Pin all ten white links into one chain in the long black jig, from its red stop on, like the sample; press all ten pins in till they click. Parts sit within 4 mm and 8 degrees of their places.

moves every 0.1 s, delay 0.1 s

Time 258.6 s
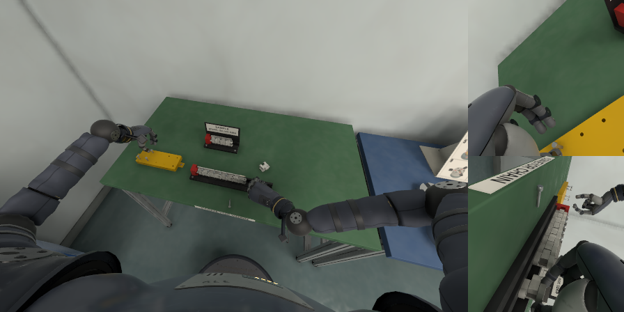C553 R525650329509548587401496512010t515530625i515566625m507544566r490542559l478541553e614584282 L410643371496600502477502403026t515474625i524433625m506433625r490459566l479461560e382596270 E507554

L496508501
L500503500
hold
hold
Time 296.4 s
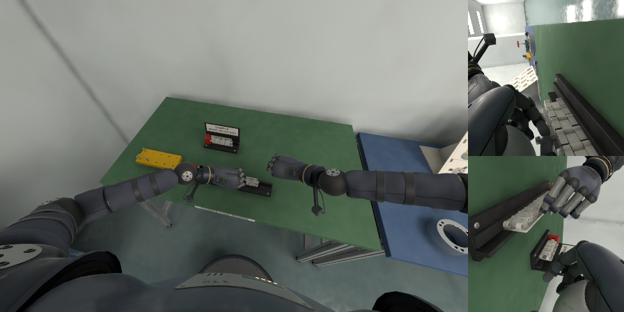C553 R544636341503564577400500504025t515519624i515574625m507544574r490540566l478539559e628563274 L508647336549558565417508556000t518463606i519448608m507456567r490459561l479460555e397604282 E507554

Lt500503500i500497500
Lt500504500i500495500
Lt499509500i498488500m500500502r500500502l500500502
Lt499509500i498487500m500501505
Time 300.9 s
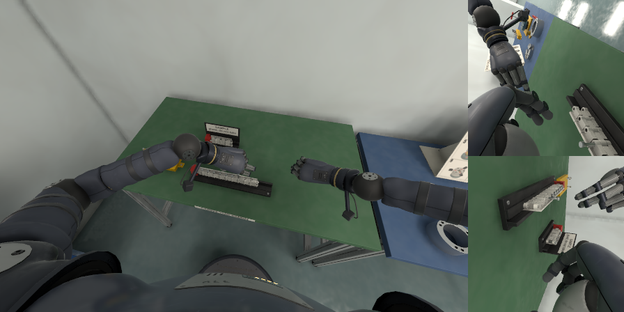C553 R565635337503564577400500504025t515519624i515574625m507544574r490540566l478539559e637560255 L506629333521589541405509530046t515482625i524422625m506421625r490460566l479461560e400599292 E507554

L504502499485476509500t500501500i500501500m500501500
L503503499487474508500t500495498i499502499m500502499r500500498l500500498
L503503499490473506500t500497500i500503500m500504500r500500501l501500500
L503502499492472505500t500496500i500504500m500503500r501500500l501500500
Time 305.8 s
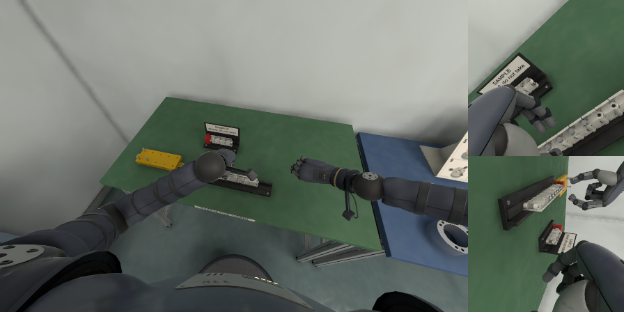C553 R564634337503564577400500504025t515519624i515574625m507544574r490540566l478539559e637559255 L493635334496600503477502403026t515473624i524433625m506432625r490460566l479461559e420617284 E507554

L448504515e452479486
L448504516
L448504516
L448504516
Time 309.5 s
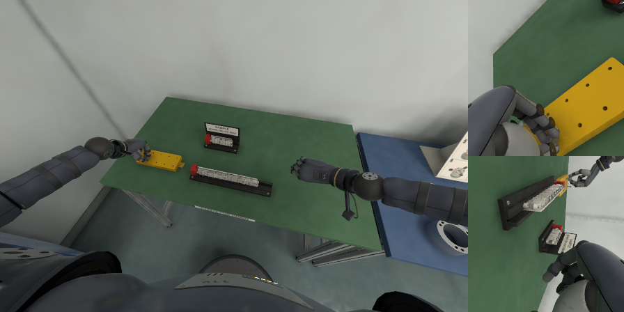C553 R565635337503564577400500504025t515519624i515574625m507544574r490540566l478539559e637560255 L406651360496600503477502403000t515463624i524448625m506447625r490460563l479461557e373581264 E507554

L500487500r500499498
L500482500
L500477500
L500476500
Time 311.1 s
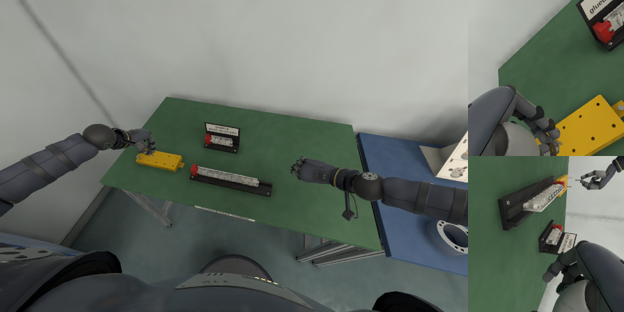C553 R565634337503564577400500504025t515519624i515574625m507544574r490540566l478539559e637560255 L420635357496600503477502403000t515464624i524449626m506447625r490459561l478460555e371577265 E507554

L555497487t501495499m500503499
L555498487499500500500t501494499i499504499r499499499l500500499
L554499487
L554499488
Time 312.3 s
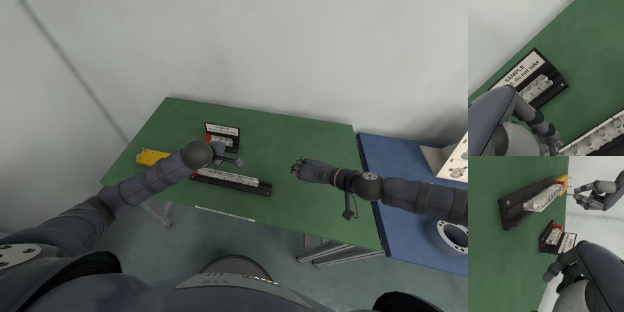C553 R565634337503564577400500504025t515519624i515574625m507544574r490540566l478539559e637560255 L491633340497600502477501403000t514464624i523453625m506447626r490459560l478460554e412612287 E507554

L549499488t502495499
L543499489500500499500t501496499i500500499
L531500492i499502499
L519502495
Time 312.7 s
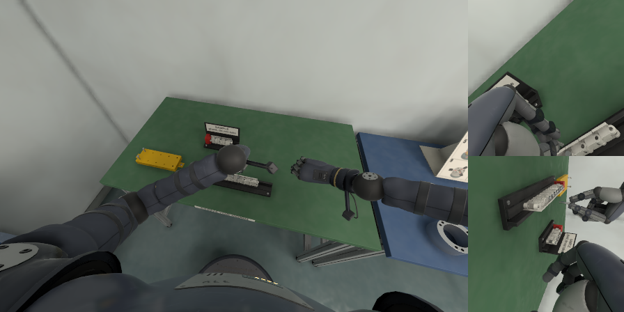C553 R564635337503564577400500504025t515519624i515574625m507544574r490540566l478539559e637560255 L511633336498600501476501403000t516463624i524451625m506447626r490458560l479460555e432616292 E507554

L508502498
hold
hold
L499504498501500501500
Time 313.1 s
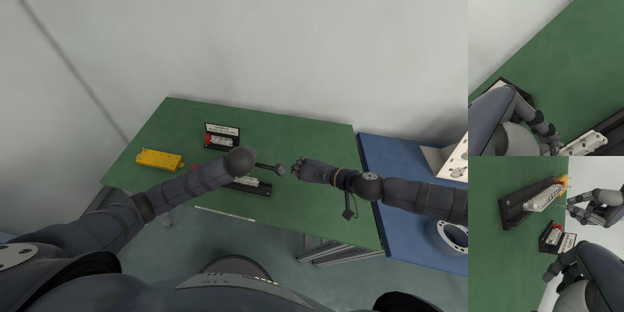C553 R565634337503564577400500504025t515519624i515574625m507544574r490540566l478539559e637560255 L514633335498600501476501403000t515464624i523453624m506447626r490458560l479460555e437617292 E507554

L499507496
L498509495501500501500t501495499i501498501
L498509496501500501500
L498508498e497500500
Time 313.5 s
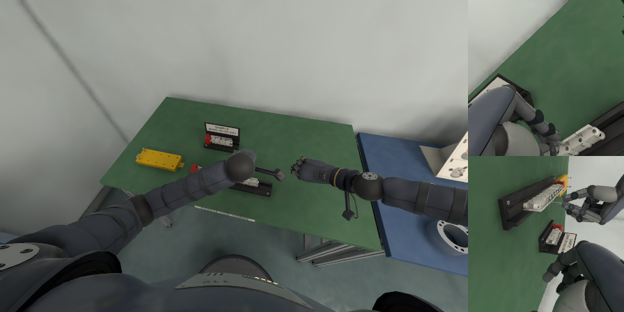C553 R565634337503564577400500504025t515519624i515574625m507544574r490540566l478539559e637560255 L513636333496600503476502403000t515463624i523452625m506447626r490458560l479460555e436618291 E507554

L499506499500500501500i499501500e497499501
L499504501
L499503501
L499503500
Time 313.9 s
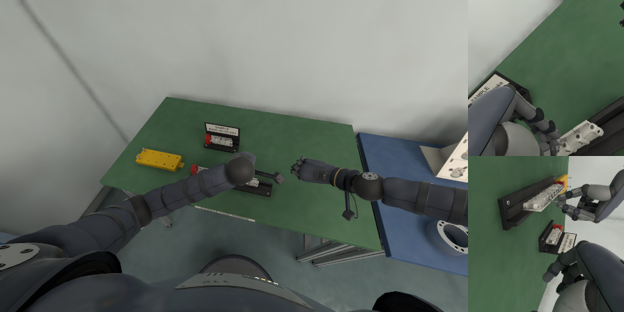C553 R565634337503564577400500504025t515519624i515574625m507544574r490540566l478539559e637560255 L513639333495600503476502403000t516463624i524450626m506447626r490458560l479460555e435618290 E507554

L499502500
L499502501
L499502501
L500502500
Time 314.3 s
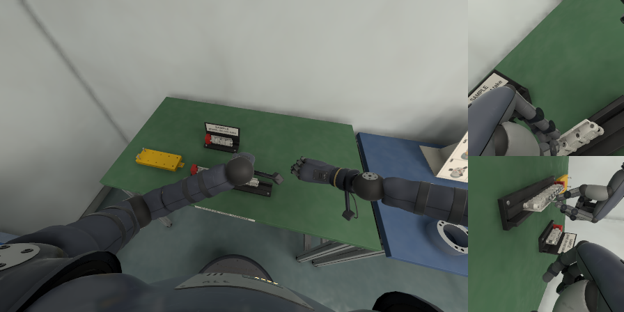C553 R565634337503564577400500504025t515519624i515574625m507544574r490540566l478539559e637560255 L513640334495600503476502403000t516463624i523450626m506447626r490458560l479460555e434618290 E507554

L500502499
L500503499
L500503500
hold
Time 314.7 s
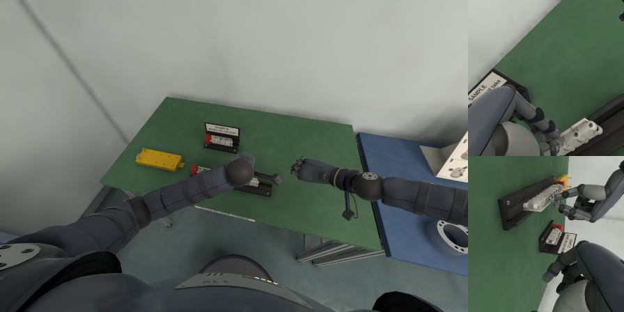C553 R565634337503564577400500504025t515519624i515574625m507544574r490540566l478539559e637560255 L513641333495600503476502403000t516463624i523450626m506447626r490458560l479460555e434618290 E507554

hold
hold
L500497500
L500493500
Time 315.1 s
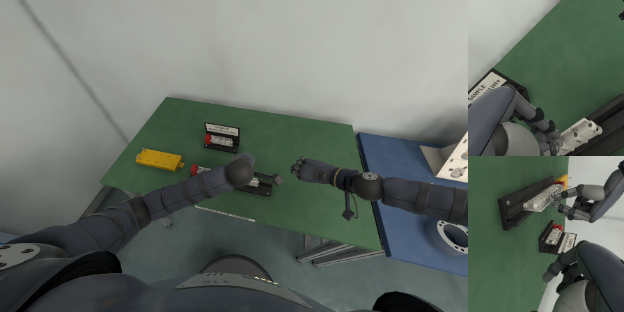C553 R565634337503564577400500504025t515519624i515574625m507544574r490540566l478539559e637560255 L513641333495600503476502403000t516463624i523450626m506447626r490458560l479460555e434618289 E507554

L501489501
L502488501
L503488503
L504490504
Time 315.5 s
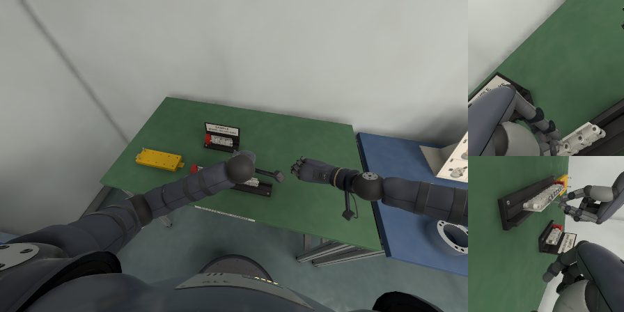C553 R565634337503564577400500504025t515519624i515574625m507544574r490540566l478539559e637560255 L513637334495600503476502403000t516463624i523450626m506447626r490458560l479460555e435617291 E507554

L502495503
L500499501
hold
hold
L499502498
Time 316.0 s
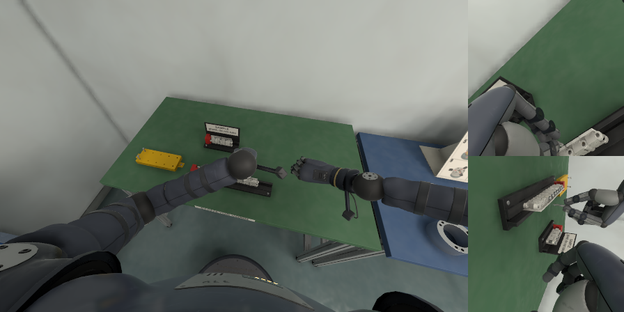C553 R565634337503564577400500504025t515519624i515574625m507544574r490540566l478539559e637560255 L514635335495600503476502403000t516463624i523450626m506447626r490458560l479460555e437617292 E507554

L499505496
L499507495
L498507496
L498504498
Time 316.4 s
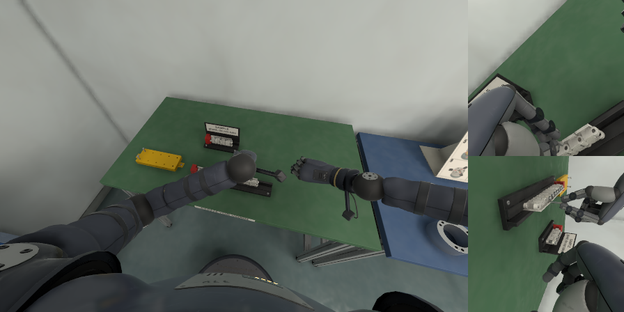C553 R565634337503564577400500504025t515519624i515574625m507544574r490540566l478539559e637560255 L514637333495600503476502403000t516463624i523450626m506447626r490458560l479460555e436617291 E507554

L499502499
L500503500
L500503500
L499503500
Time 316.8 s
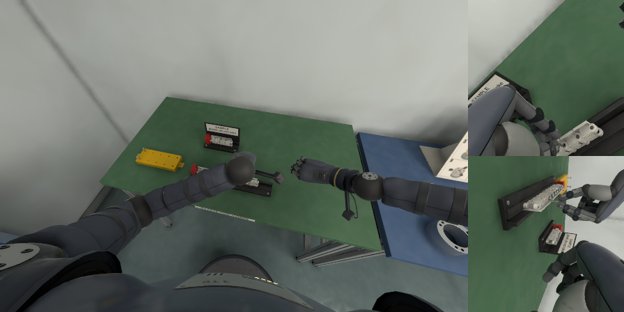C553 R565634337503564577400500504025t515519624i515574625m507544574r490540566l478539559e637560255 L513639333495600503476502403000t516463624i523450626m506447626r490458560l479460555e435618290 E507554

L499502501
L499502501
L499502501
L500502500
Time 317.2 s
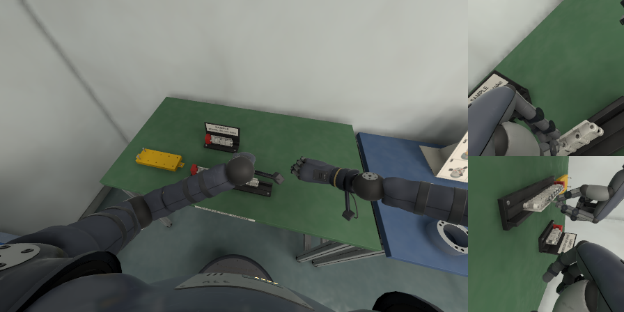C553 R565634337503564577400500504025t515519624i515574625m507544574r490540566l478539559e637560255 L513640333495600503476502403000t516463624i523450626m506447626r490458560l479460555e435618290 E507554

L500502499
L500502499
L500502500
hold
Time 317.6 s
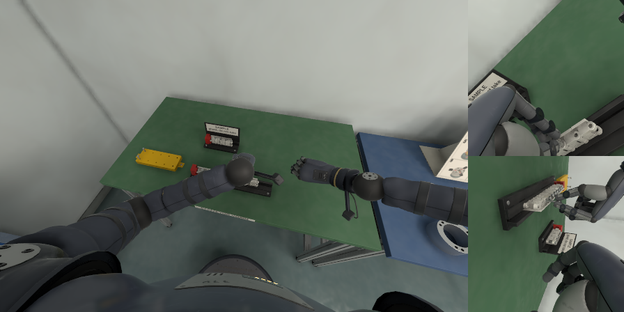C553 R565634337503564577400500504025t515519624i515574625m507544574r490540566l478539559e637560255 L513641333495600503476502403000t516463624i523450626m506447626r490458560l479460555e435618289 E507554

L500501500
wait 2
L500500500
L500501500
L500502500
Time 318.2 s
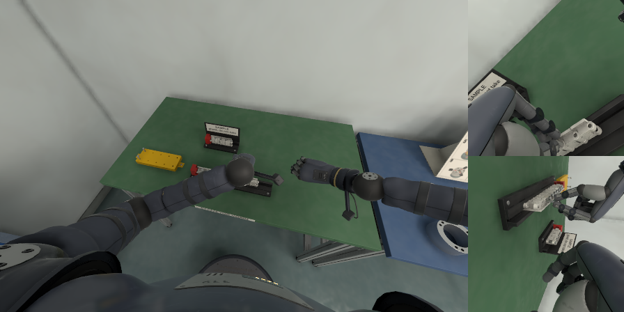C553 R565634337503564577400500504025t515519624i515574625m507544574r490540566l478539559e637560255 L513641333495600503476502403000t516463624i523450626m506447626r490458560l479460555e435618289 E507554

L500503500
hold
hold
hold
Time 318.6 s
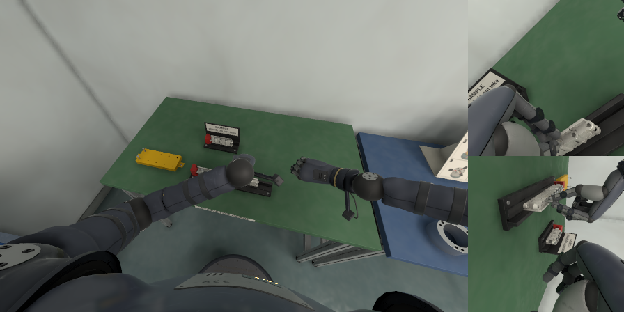C553 R565634337503564577400500504025t515519624i515574625m507544574r490540566l478539559e637560255 L513642333495600503476502403000t516463624i523450626m506447626r490458560l479460555e434619289 E507554

Lt500498499i500500499m500501499r500500501
L500501500t500503500i501493501m500495500r500500502l500500502
Lt499509500i502486501m500488500r500502503l500502503
Lt499511501i502484501m500487500r500501505
Lt500508500i499488499m500490500r500501503l500501502
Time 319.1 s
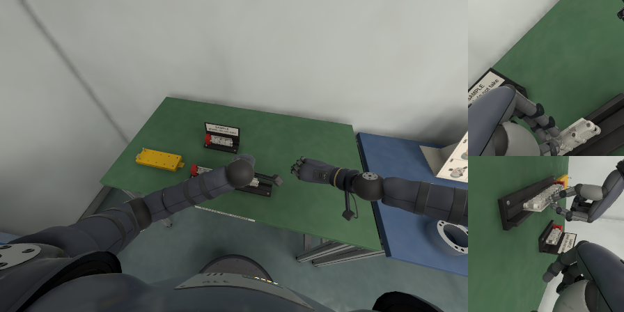C553 R565634337503564577400500504025t515519624i515574625m507544574r490540566l478539559e637560255 L513642333495600503476502403007t515465624i524444626m506442626r490459562l479461557e434619289 E507554

Lr500500502
Ll501499501
Ll501499501
L499499500
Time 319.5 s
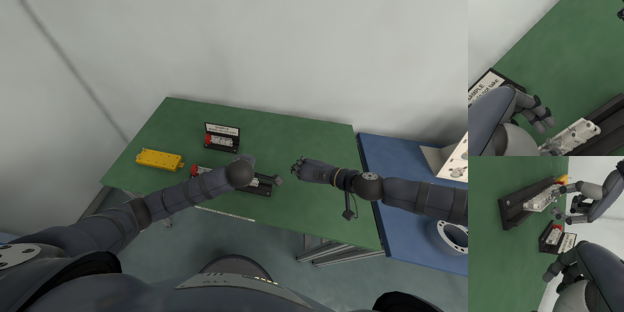C553 R565634337503564577400500504025t515519624i515574625m507544574r490540566l478539559e637560255 L513642333495600503476502403026t515473624i524432625m506432626r490460566l479461559e434619289 E507554

L499494500
L500490500i500501500
L501489497
L501492492
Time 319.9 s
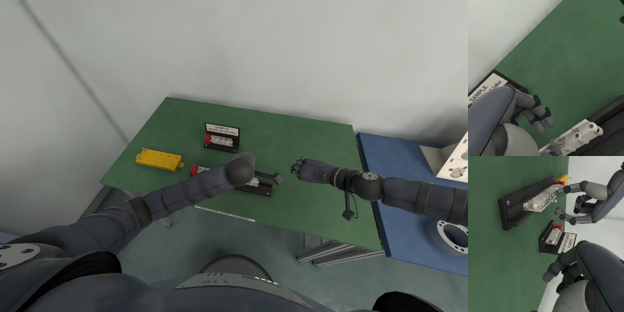C553 R565634337503564577400500504025t515519624i515574625m507544574r490540566l478539559e637560255 L513639333495600503476502403026t515473624i523433625m506432626r490460566l479461559e435618289 E507554

L500496488e499500499
L500500486500499499500e498502497
L500504491
L500508497
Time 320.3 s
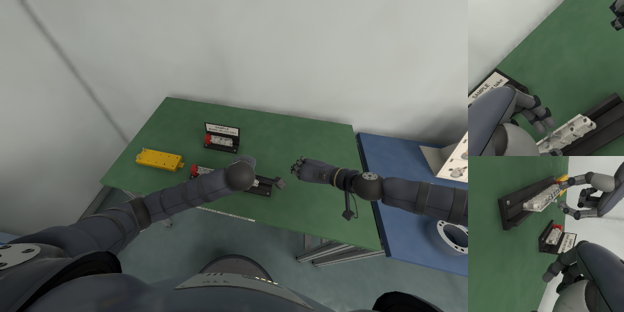C553 R565634337503564577400500504025t515519624i515574625m507544574r490540566l478539559e637559255 L513638328496600503477502403026t515473624i523433625m506432626r490460566l479461559e435618289 E507554

L500508500
L500509500
L499510500
L499511500
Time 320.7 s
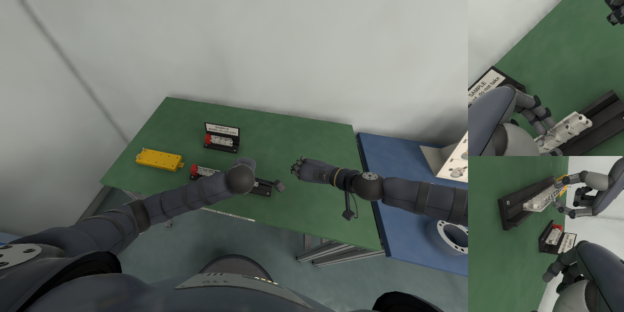C553 R565634337503564577400500504025t515519624i515574625m507544574r490540566l478539559e637559255 L513641329496600504477503403025t515473624i523433625m506434624r490460566l479461559e434619288 E507554

L499510500
L499512499
L499513499m501496503
L499513499m501493504
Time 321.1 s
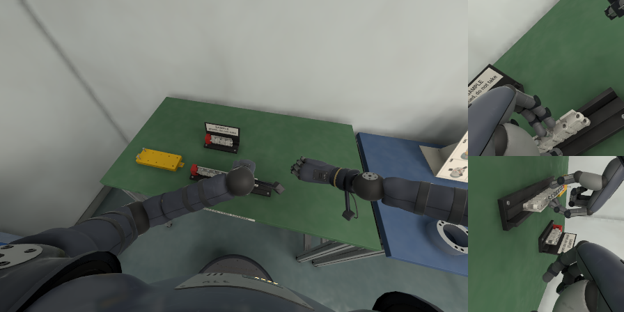C553 R565634337503564577400500504025t515519624i515574625m507544574r490540566l478539559e637560256 L514643329497600505477504403023t515473624i523433625m506438622r490460566l479461559e434620287 E507554

L499513499m501491505
L499508500m500492505
L499502500m500492504
L499497499m500492504
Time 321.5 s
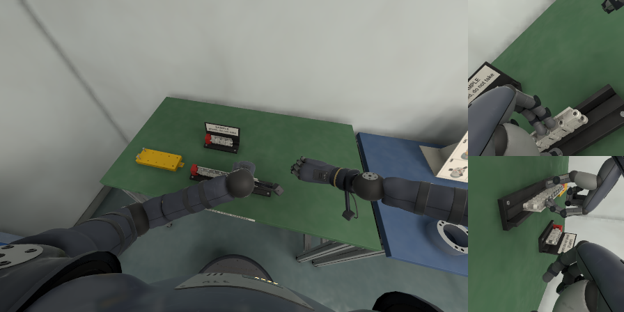C553 R565634337503564577400500504025t515519624i515574625m507544574r490540566l478539559e637560255 L514645329496600504477503403024t515473624i523433625m506435624r490460566l479461559e433620286 E507554

L499490500m500492504
L498485502
L493484503m500502499
L485486506m500505497
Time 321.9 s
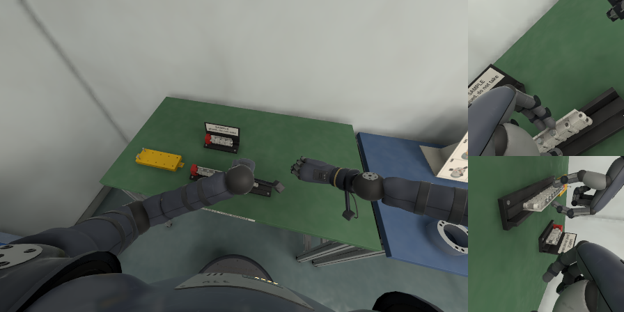C553 R565634337503564577400500504025t515519624i515574625m507544574r490540566l478539559e637559255 L513641328496600503477502403029t515473624i523433625m506427628r490460566l479461559e434620287 E507554

L470492512m500505497e472491503
L456498517
L449501520
L447502520
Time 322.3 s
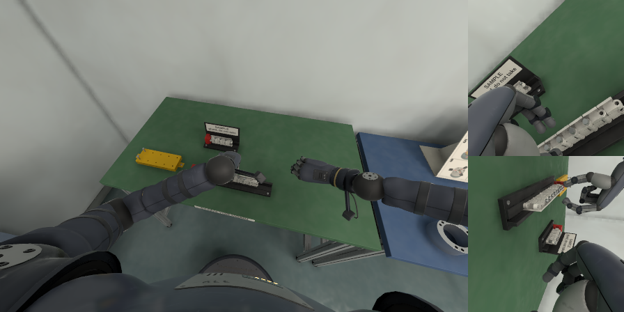C553 R565634337503564577400500504025t515519624i515574625m507544574r490540566l478539559e637559255 L498638334496600503477502403026t515473624i523433625m506432625r490460566l479461559e423616287 E507554

L448502520
L448502520e455478489
L448502521
L447501521
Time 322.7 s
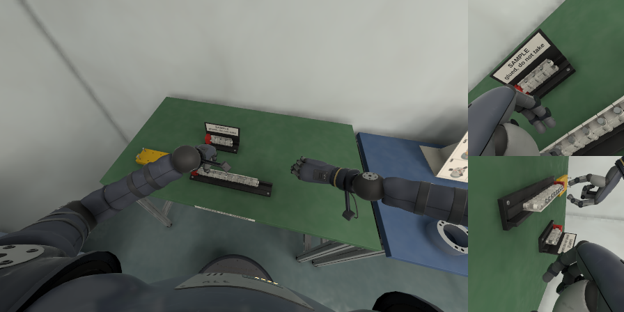C553 R565634337503564577400500504025t515519624i515574625m507544574r490540566l478539559e637559255 L476639343496600503477502403026t515473624i523433625m506432625r490460566l479461559e403609283 E507554

L447502521
L448502520
L448502520
L448502521
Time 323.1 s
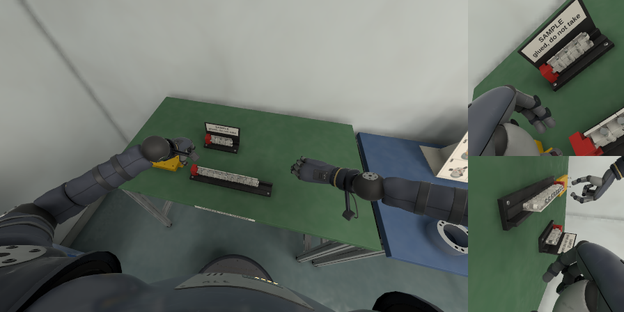C553 R565634337503564577400500504025t515519624i515574625m507544574r490540566l478539559e637559255 L453640352496600503477502403026t515473624i523433625m506432625r490460566l479461559e388598277 E507554

L447502521
L447502521500500500500
L448502520
L448501520
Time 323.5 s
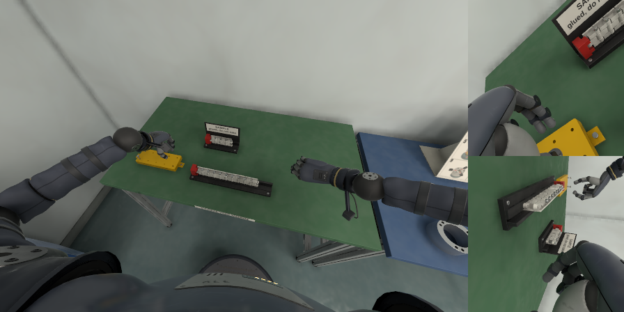C553 R565634337503564577400500504025t515519624i515574625m507544574r490540566l478539559e637559255 L431641361496600503477502403026t515473624i523433625m506432625r490460566l479461559e379588272 E507554

L448502520
L449502521
L453503519
L459506516
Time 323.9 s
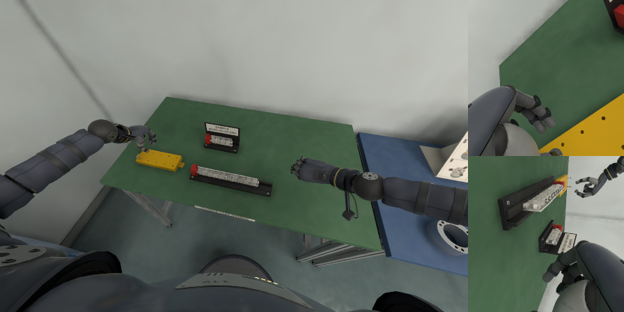C553 R565634337503564577400500504025t515519624i515574625m507544574r490540566l478539559e637559255 L409641370496600503477502403026t515473624i523433625m506432625r490460566l479461559e375582271 E507554

L473509510e501499504
L487511505e502501503
L496508501
hold
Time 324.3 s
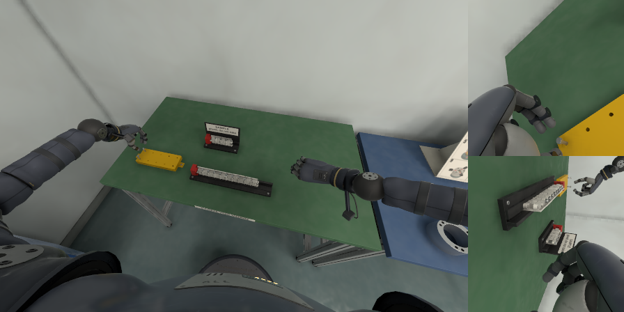C553 R565634337503564577400500504025t515519624i515574625m507544574r490540566l478539559e637560255 L398645374496600503477502403026t515473624i523433625m506432625r490460566l479461559e376581273 E507554

hold
hold
L500504501t500497500i500503500m500504500
L500509501t500496500i500504500m500505500
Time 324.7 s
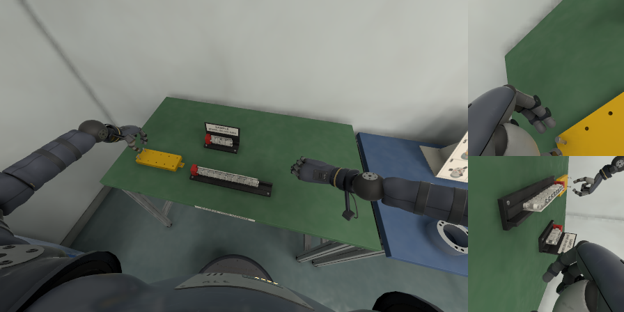C553 R565634337503564577400500504025t515519624i515574625m507544574r490540566l478539559e637560255 L398646374496600503477502403026t515473624i523433625m506432625r490460566l479461559e376582273 E507554

L501511501t500496500i500504500m500505500
L500511500t500496500i500504500m500505500
L500508499t500497500i500504500m500505500
L500505499t500496500i500504500m500505500
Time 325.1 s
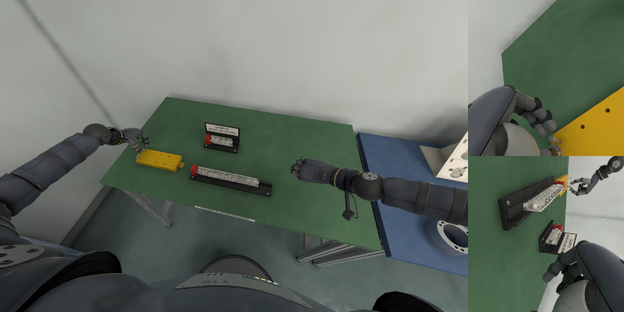C553 R565635337503564577400500504025t515519624i515574625m507544574r490540566l478539559e637560255 L399651374496600503477502403015t515468624i523438625m506439625r490460566l479461559e377584274 E507554

L500502500t500496500i500504500m500505500
Lt500496500i500505500m500505500
Lt499496500i500505500m500505500
Lt499496500i500505500m500505500
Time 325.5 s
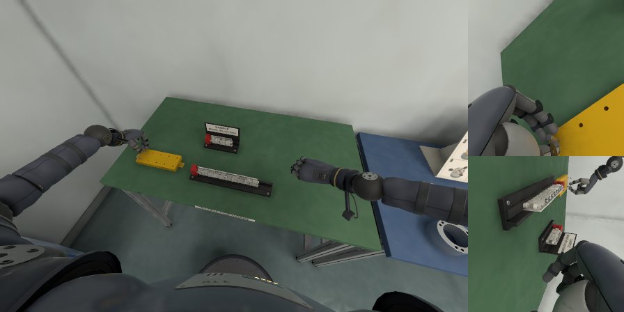C553 R565634337503564577400500504025t515519624i515574625m507544574r490540566l478539559e637560255 L398651374496600503477502403005t516464624i524444625m506445625r490460566l479461559e377584274 E507554

Lt500498500i500505500m500504500
Lt501497499i500501499m500501499
Lt501494498i499501499m500502498r500500497l500500498
hold
